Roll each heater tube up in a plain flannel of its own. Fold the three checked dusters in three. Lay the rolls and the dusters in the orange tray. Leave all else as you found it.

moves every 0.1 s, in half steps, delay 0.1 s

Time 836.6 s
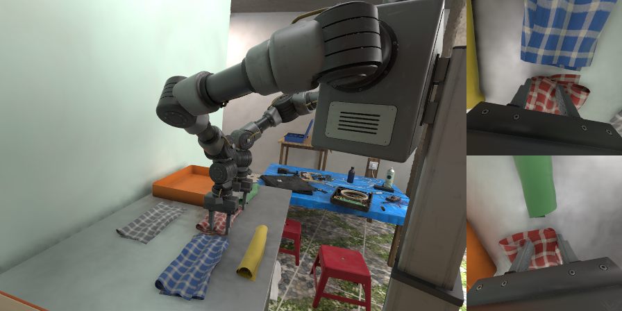C512 R512611501501600500596499471048e555503519 L496611448501600500404501529048e467503409

R499468498500500500500 L500468500500500500500
R499464498 L502466499501500502500
R502466499500500503500 L502466499
R500472500 L501472502
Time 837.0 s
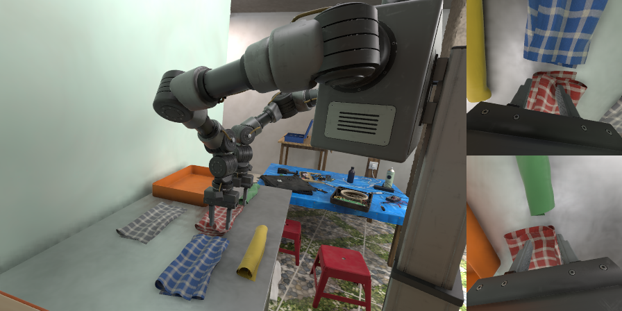C512 R512605500501600500596499471048e555497522 L496605447500600500404500529048e465499409

R500482500 L501482502498500501500
R502492499 L500492500
hold
R500500500
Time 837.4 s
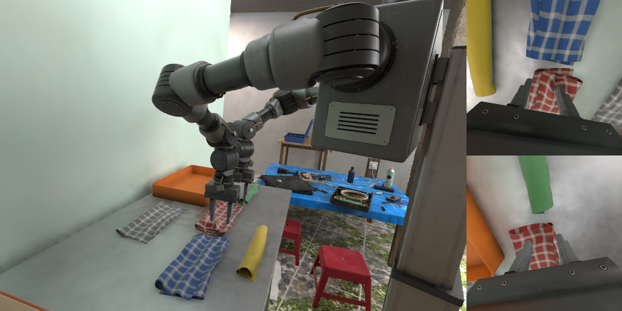C512 R512602500500600500596500471048e556495523 L496602448500600500404500529048e465497409

hold
L500500500500500500495
L496502501
L488506502502500499493
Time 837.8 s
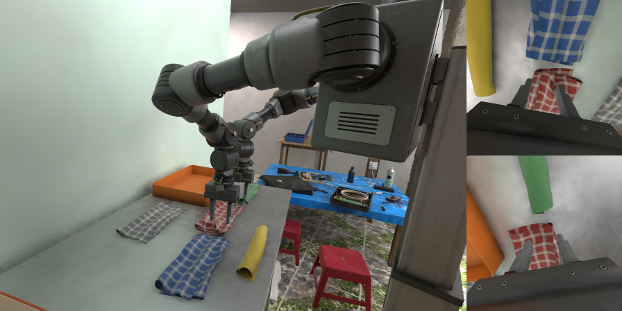C512 R512602500500600500596500471048e556495523 L496602448500600500404500529043e464497409

L483510501500500497494
L480512501499500498492
L481514502
L486516501e502506499
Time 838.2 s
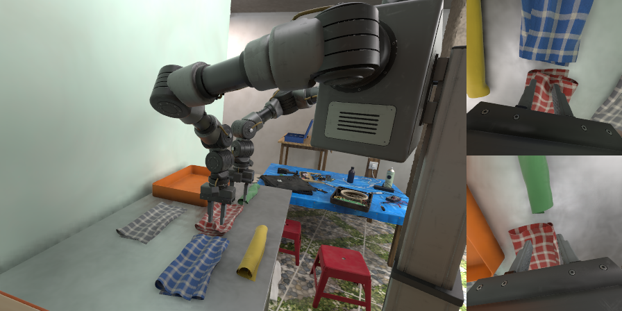C512 R512602500500600500596500471048e556495523 L492604448501600500404501529032e464498408

L493520501e503508500
L499524498e504514499
L502526499e506516501
L500524500
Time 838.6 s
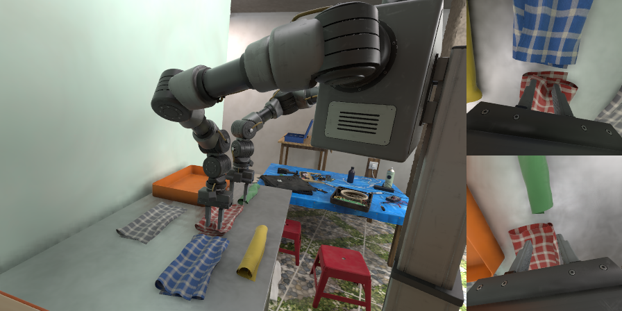C512 R512602500500600500596500471048e556495523 L491609448501600500404501529032e465501408

L500520500
L500514500
L500510500
L500508500502500499505
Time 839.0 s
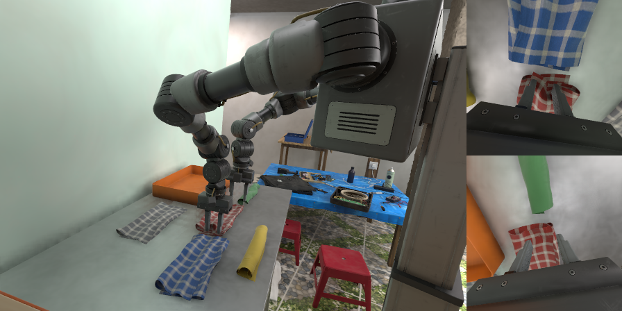C512 R512602500500600500596500471048e556495523 L491612448501600499404501529032e466503408

hold
hold
L500508500
L500508500499500498505
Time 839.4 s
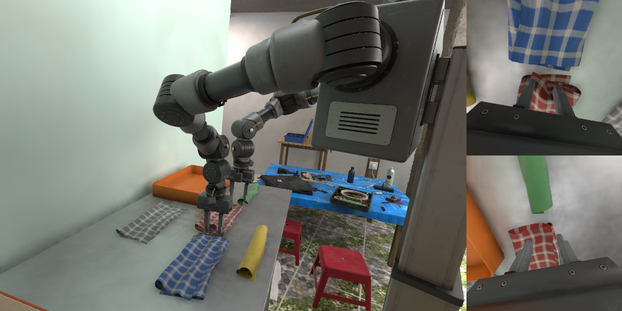C512 R512602500500600500596500471048e556495523 L491612448501600500404501529036e466503408

L502508499
L502508499499500498505
L503508497
L505508496500500500505
